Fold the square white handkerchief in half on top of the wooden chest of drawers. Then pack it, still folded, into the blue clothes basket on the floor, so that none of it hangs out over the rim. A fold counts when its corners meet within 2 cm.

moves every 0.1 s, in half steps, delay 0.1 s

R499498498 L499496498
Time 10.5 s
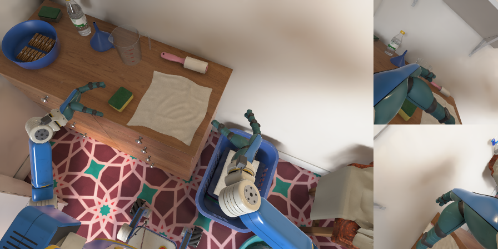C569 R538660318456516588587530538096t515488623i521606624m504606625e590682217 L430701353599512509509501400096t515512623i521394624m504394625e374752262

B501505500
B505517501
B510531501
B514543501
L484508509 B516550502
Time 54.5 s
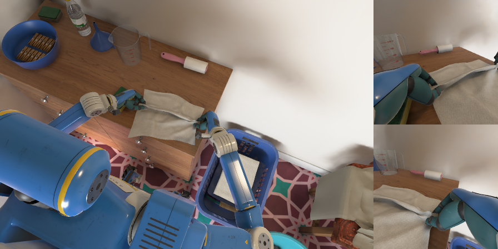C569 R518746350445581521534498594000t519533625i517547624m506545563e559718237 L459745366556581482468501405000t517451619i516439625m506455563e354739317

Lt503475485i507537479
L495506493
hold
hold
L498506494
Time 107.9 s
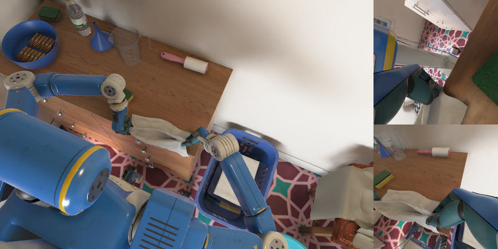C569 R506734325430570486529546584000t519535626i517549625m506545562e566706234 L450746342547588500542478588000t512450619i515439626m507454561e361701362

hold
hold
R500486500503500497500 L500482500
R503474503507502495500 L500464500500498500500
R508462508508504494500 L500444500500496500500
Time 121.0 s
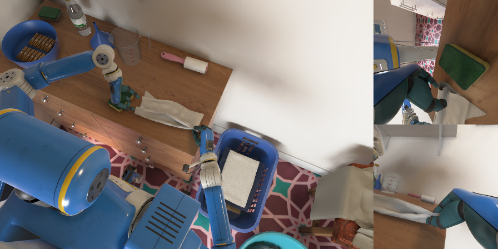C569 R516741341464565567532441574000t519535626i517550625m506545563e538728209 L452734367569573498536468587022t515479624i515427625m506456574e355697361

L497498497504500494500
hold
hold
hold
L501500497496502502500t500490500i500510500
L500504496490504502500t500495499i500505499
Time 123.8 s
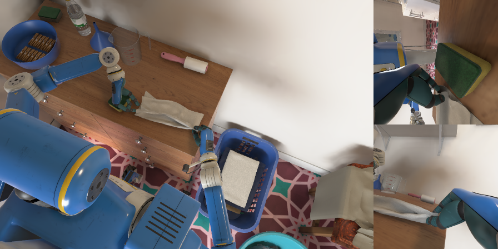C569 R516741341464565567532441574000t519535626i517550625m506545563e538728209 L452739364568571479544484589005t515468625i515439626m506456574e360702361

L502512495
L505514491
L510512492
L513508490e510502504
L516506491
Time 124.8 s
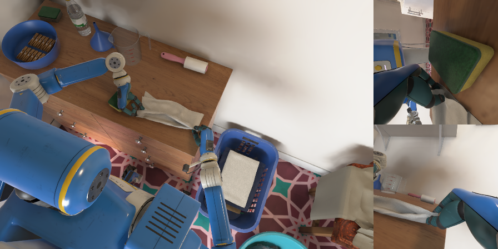C569 R516741341464565567532441574000t519535626i517550625m506545563e538728209 L457744362568571479544485589005t515468625i515439626m506456574e364704361

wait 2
L503496497t500494500i501506500
L507496495
L507496495t500494500i501507500
Lt500495500i501507499
L501496497t500495500i501507499
Lt500495500i501506499
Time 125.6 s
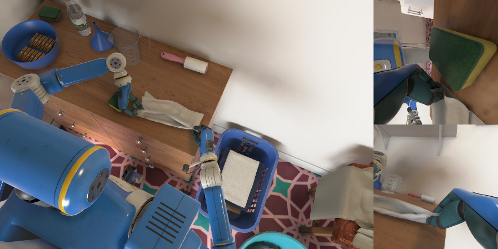C569 R516741341464565567532441574000t519535626i517550625m506545563e538728209 L458744361567571479544485589000t515462625i516446626m506456574e364705362

Lt500493499i501506498
Lt500493499i500502499
L499498498t500489496i501510497
Lt503473488i505525488m500500497
L499494498504500498500t505460477i509539476
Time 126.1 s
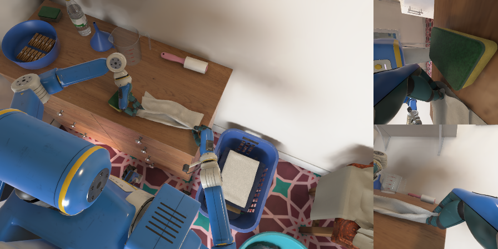C569 R516741341464565567532441574000t519535626i517550625m506545563e538728209 L458743361568571479544484589000t515461626i517448626m506456574e365705362

L499490498508500499500t506456474i510542472m500500497
L499488498510498498500m500500497
L500488500510498498500m500500497
L500488500510500498500m500500497
L500486500512500497500m500500497
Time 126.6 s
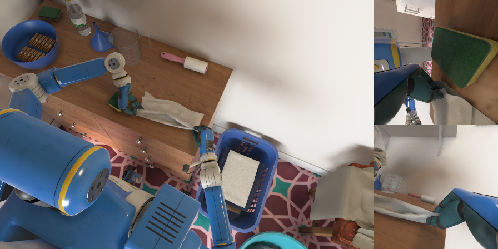C569 R516741341464565567532441574000t519535626i517550625m506545563e538728209 L458742361569571484543479588000t515460625i517448626m506456569e363704362

L499486498512500497500m500500497
L497488499512498497500m500500497
L499488498512500497500m500500497
L500488500512500497500m500500497
L500490504510500498500m500499498
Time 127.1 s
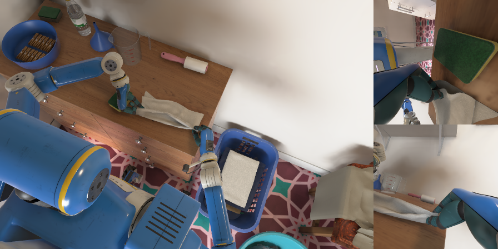C569 R516741341464565567532441574000t519535626i517550625m506545563e538728209 L458739362570571491542469585000t515460625i517448626m506456565e361702362

L500492511510498498500
L502494514512498497500
L501496519512500497500
L502500521510500498500
L501500519508500499500
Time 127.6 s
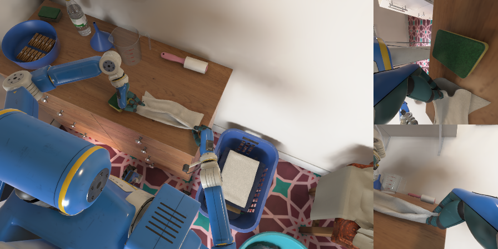C569 R516741341464565567532441574000t519535626i517550625m506545563e538728209 L459738365572570498541460582000t515460625i517448626m506455563e360700362

L500500511506500498500
hold
hold
hold
hold
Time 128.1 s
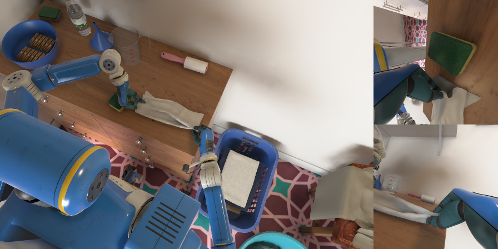C569 R516741341464565567532441574000t519535626i517550625m506545563e538728209 L459739368572569501540457581000t516460625i517448626m506455563e360700362

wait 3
L499492498506498500500
L500486500510498498500
L500480500514498496500
L500480500514498496500
L499480498514498498500
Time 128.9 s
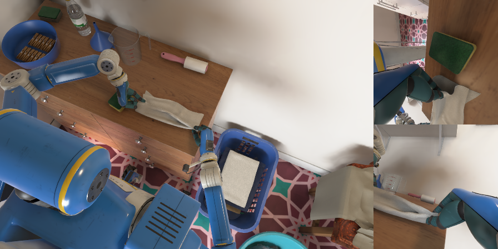C569 R516741341464565567532441574000t519535626i517550625m506545563e538728209 L459736368573568506539451578000t516460625i517448626m506455563e359699362

L500480500516498498500
L500480500516498498500
L500480500514498496500
L500482504514498496500e494482502
L502484510514498498500
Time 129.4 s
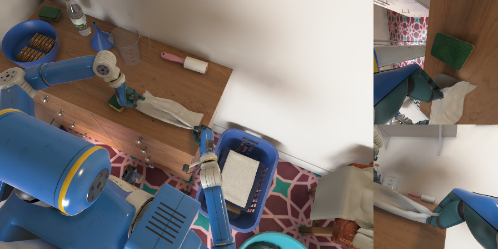C569 R516741341464565567532441574000t519535626i517550625m506545563e538728209 L460732369575565516536440572000t516460625i517448626m506455563e357696362

L503488518514498498500
L504492520512500497500
L502496514
hold
hold
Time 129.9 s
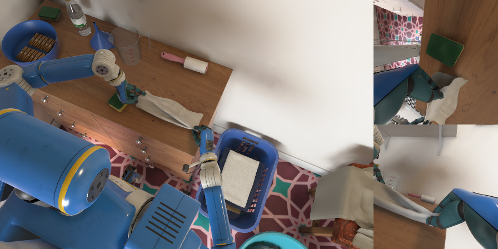C569 R516741341464565567532441574000t519535626i517550625m506545563e538728209 L461730373575562522535434566000t516460625i517448626m506455563e357693363

hold
L502490506
L505484511
L507490517
Rt499528489i504477489 L506500515
Rt500532486i506473486 L500512506498498501500
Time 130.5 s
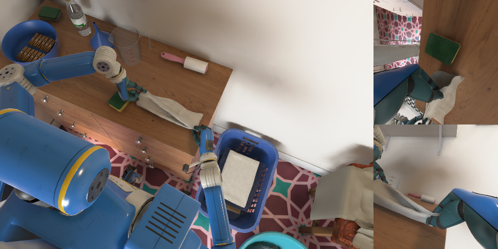C569 R516741341464565567532441574000t519535626i517550625m506545563e538728209 L462729376576562522535434566000t516460625i517448626m506455563e358693363

Rt500535484i506470483 L495518493496500502500
Rt501539481i507466480 L492522486494500502500
Rt501538481i507467480 L490522482494502500500
Rt500532486i506474486m500501499 L490522482491502499500
Rt499526490i504480490 L490520482489502500500
